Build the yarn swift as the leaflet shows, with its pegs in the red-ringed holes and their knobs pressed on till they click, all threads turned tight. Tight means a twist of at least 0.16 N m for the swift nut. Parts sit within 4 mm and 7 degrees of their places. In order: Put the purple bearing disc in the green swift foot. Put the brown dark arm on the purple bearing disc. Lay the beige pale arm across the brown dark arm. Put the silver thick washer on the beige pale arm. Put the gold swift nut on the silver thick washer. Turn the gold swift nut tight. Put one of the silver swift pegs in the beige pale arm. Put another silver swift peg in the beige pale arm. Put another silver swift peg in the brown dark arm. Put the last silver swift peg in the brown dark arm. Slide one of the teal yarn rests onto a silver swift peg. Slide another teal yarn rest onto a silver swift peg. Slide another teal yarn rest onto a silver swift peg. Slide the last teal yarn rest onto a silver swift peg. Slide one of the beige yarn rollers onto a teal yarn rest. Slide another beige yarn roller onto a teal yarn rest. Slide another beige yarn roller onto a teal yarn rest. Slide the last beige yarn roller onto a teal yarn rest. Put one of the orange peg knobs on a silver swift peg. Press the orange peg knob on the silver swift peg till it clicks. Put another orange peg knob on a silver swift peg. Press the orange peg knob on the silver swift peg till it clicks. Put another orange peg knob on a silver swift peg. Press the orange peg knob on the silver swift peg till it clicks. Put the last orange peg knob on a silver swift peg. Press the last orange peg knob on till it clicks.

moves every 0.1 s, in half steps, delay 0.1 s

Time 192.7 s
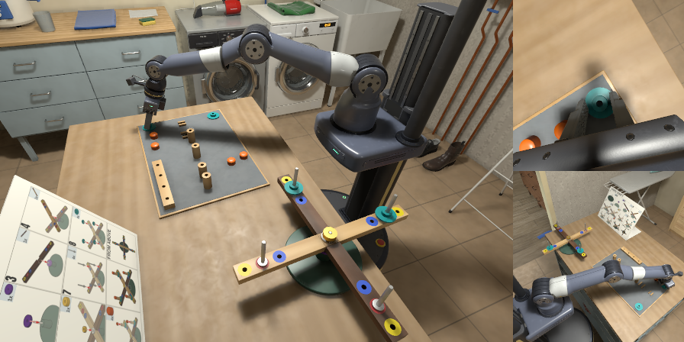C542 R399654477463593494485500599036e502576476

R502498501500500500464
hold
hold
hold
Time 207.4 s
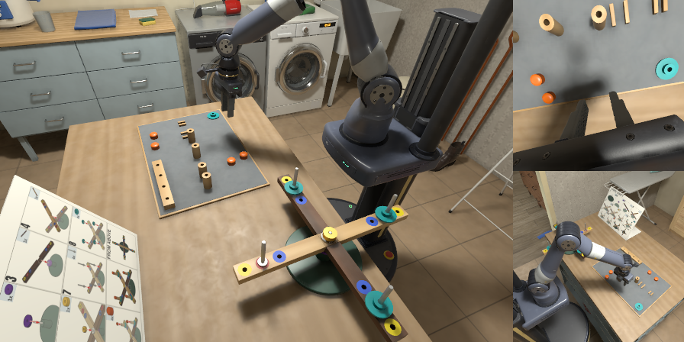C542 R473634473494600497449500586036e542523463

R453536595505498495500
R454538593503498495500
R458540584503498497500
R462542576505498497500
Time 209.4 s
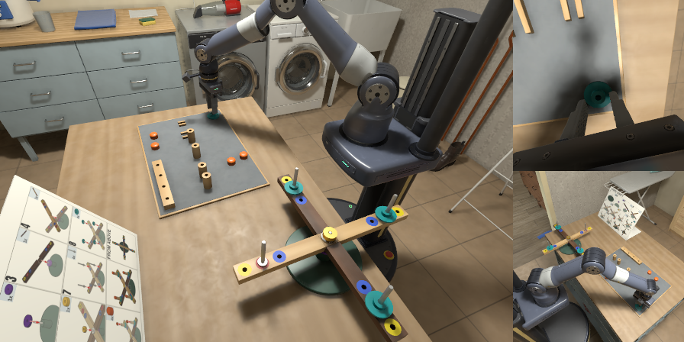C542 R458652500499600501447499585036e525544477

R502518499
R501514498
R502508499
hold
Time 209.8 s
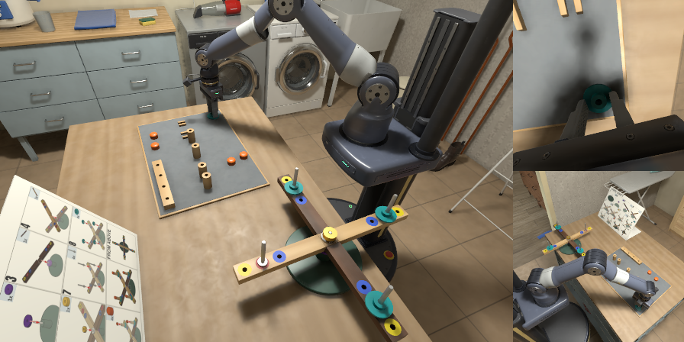C542 R458655500499600501447499585036e524546478

hold
R502498499500500500464
hold
hold
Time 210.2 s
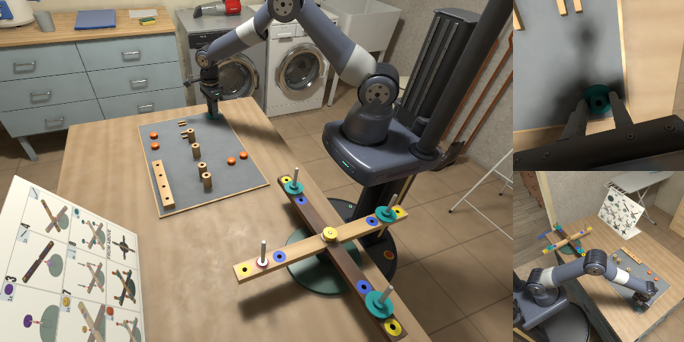C542 R458655500499600501447499585026e524546478

hold
hold
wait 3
R502482499
R503464495
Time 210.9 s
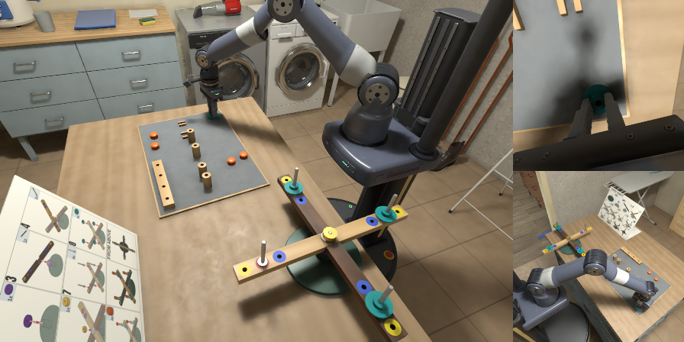C542 R458653500499600501447499585021e524545478

R509450473500494500500
R517444446500488500500
R521446424500482500500
R526454410498478499500
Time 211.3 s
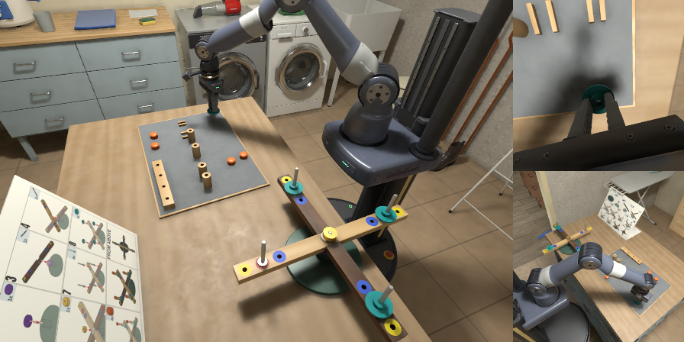C542 R461643490499600501440499580021e530536471

R528462404498476499500
R528464402500476500500
R528466402500476500500
R530470401500476500500
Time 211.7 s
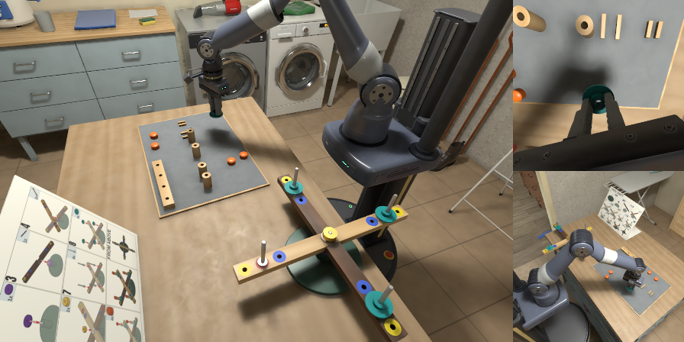C542 R468634466499600501425499566021e537527460

R528472402500476500500
R528472402498476501500
R528474404498476499500
R529474399499476498500
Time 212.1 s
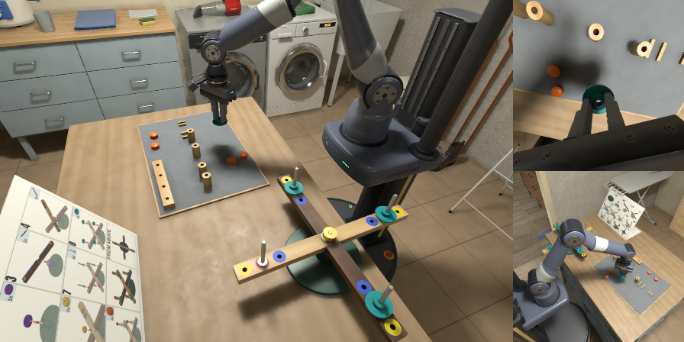C542 R474628444499600500414499551021e543521450

R528476402500476500500
R529476399498476501500
R530478401498476501500
R528478402499476498500
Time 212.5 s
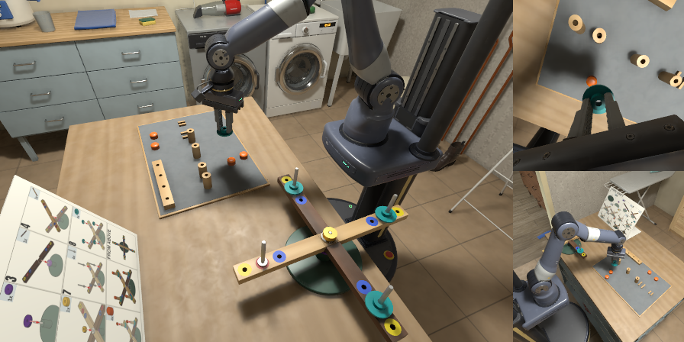C542 R480624424499600500407499537021e549518441

R527478400499476498500
R528478402498476501500
R529480399498476501500
R528480402500478500500
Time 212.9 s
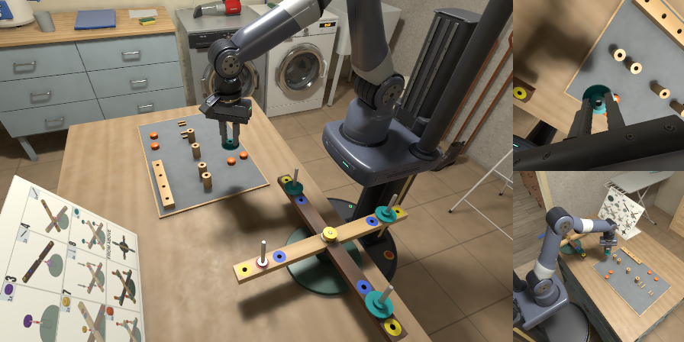C542 R487619399499600500401499517021e553518433

R528482402500476500500
R528482402498476501500
R527482400498476501500
R529482399499476498500
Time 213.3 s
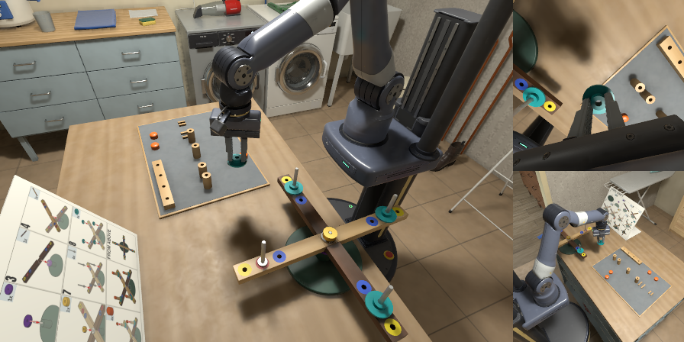C542 R493615376499600500400499498021e555520424

R529484399499476498500
R527484400498476501500
R528486402498476501500
R528488402498476501500
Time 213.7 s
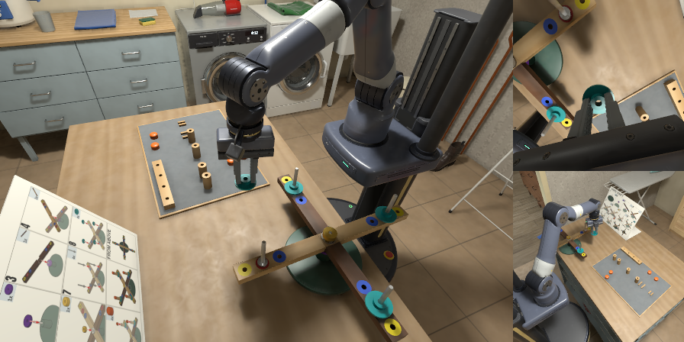C542 R499612354499600500402500480021e555524413

R529488399498476501500
R527490400500476500500
R525494406500478500500
R523500417498480499500
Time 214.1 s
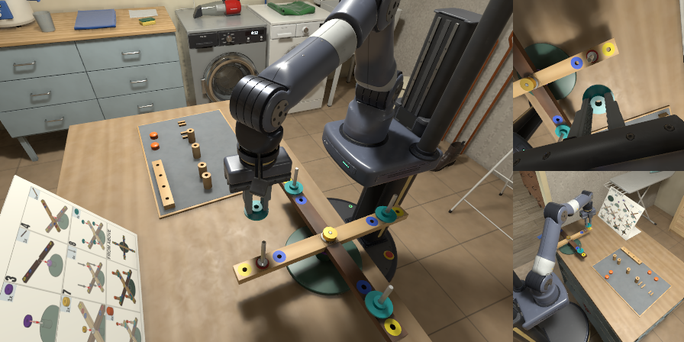C542 R505611334499600500406500465021e555533400

R518506442498488499500
R511510464
R506508484
R503504497
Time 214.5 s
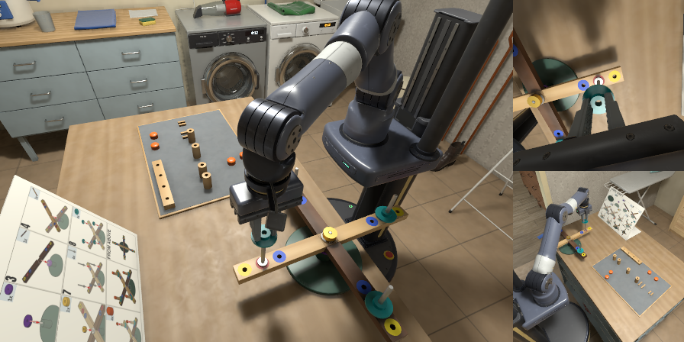C542 R508613325500600500408500460021e555539394

hold
hold
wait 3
R502498506
hold
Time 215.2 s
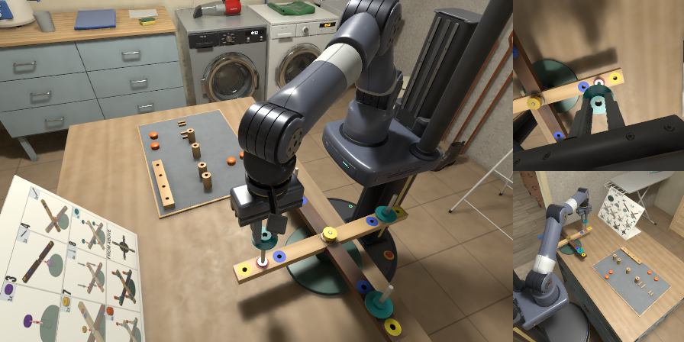C542 R508613325500600500408500460021e555538394

hold
hold
R499508504501500502500
R499518504
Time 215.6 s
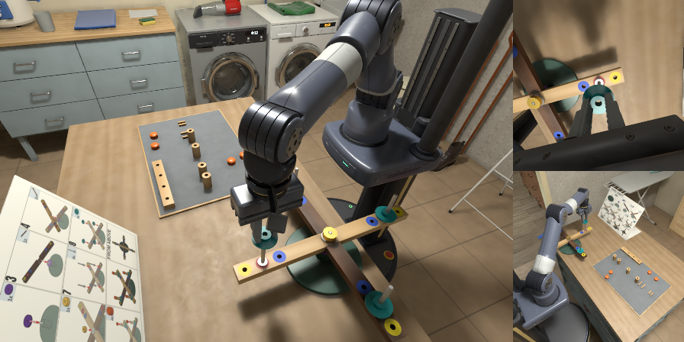C542 R507615325499600500408499460021e555538395

R501518504
R501512502
R501508502
R501510504
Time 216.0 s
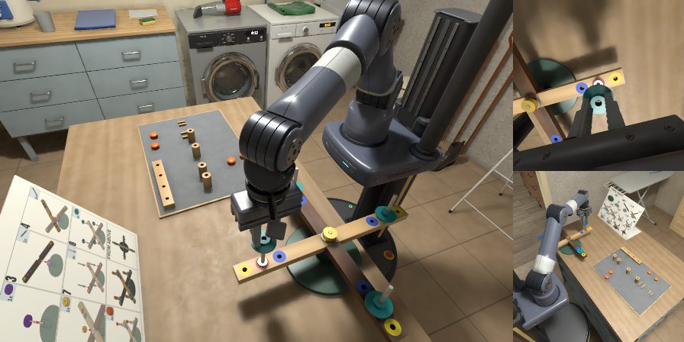C542 R507617325499600500408499460021e555539394

R501518504
R501526502
R501532502
R501532504
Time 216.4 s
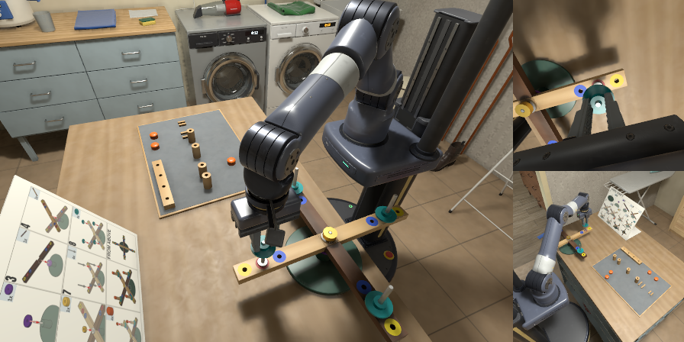C542 R507624325499600500408499460021e554541393

R501532504
R501530502
R502532501
R502530501
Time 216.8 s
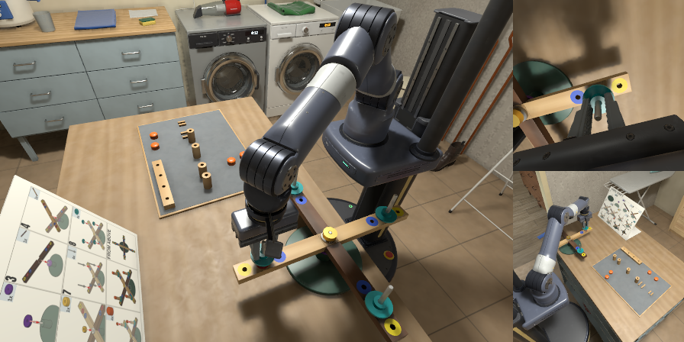C542 R507631325499600500408499460021e553543392

R501520502
R501510502
R501504502
hold
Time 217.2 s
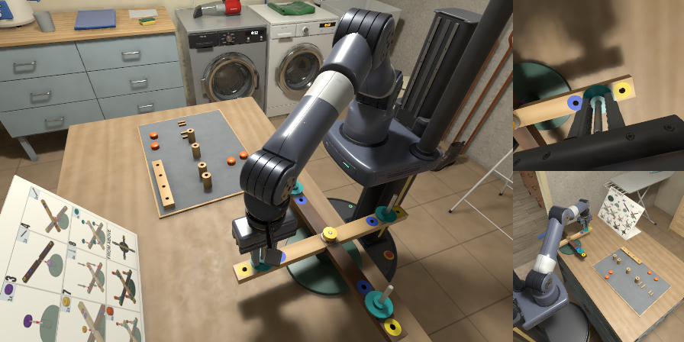C542 R507634325499600500408499460021e552544391

hold
R501498504
hold
hold
R502498501500500500514
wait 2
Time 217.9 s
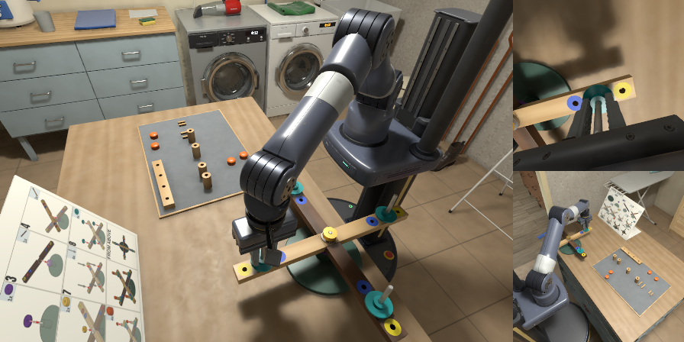C542 R507634325499600500408499460032e552544391

hold
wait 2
R498482507
R492470517500502500503
R478470543498510501500
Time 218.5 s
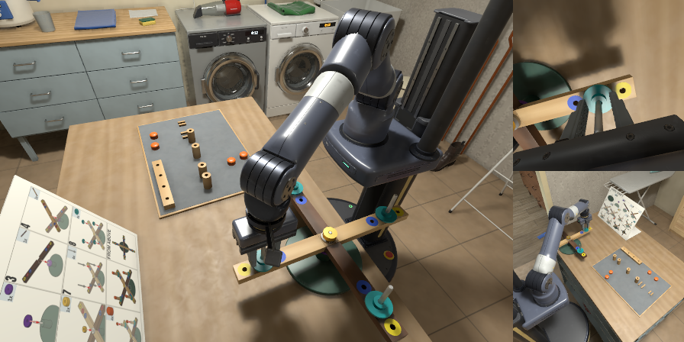C542 R507632326499600500408499460036e552542392

R465482571500520500500
R456490590500530500500
R452498598500534500500
R450504598500534500500
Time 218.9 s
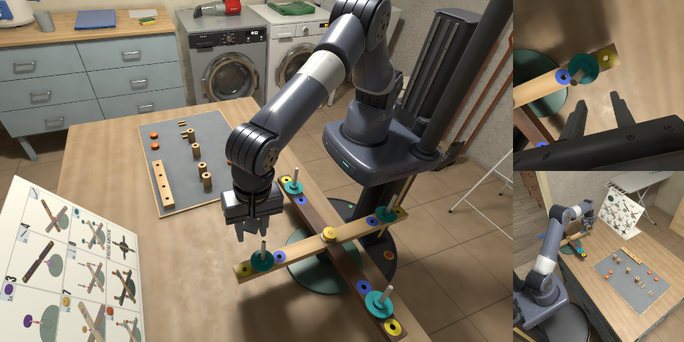C542 R498629342499600500403499476038e549535402

R450508598500534500500
R452510598500534500500
R451512596500534500500
R450514598500534500500
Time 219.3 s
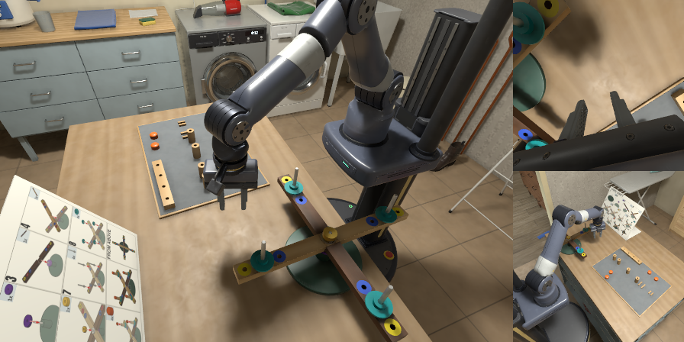C542 R485632365500600499400500506038e544532412

R450516598500534500500
R451518596501534502500
R451520594502534501500
R455522588502532499500
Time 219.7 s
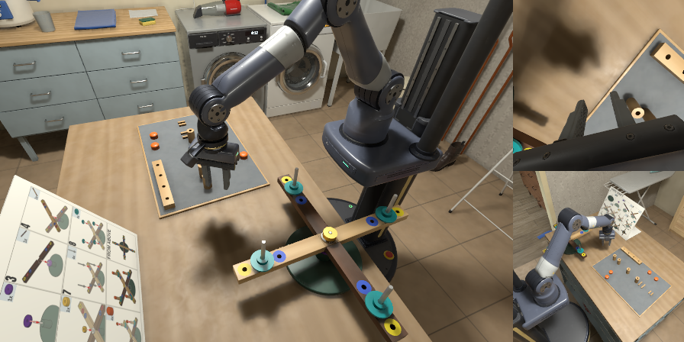C542 R475635384499600499404499528038e538533421

R460522581500528500500
R470522560500520500500
R481518538500512500500
R492510517
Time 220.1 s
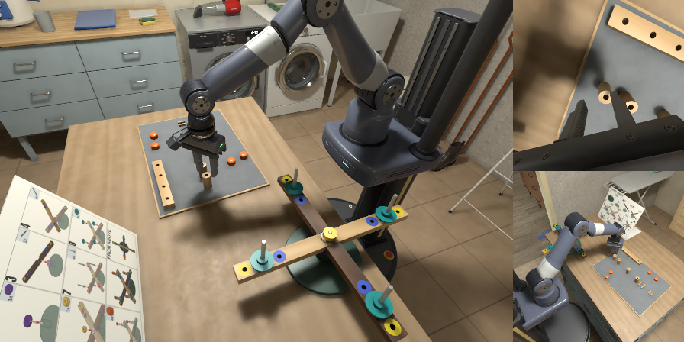C542 R467641399500600500411500545038e532535427

R500504506
R502502501501500502500
hold
hold
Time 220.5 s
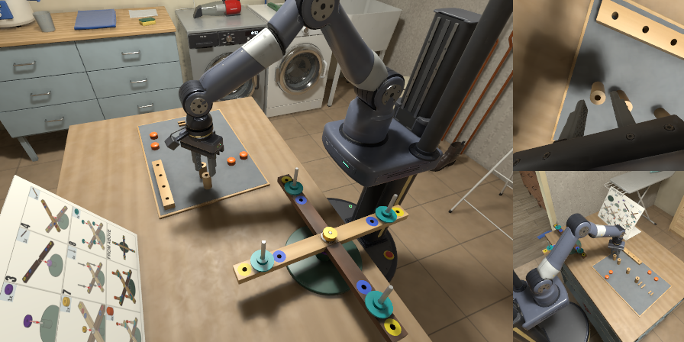C542 R466642400499600500412499547038e532536427

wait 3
R502498499
hold
R502498499
hold
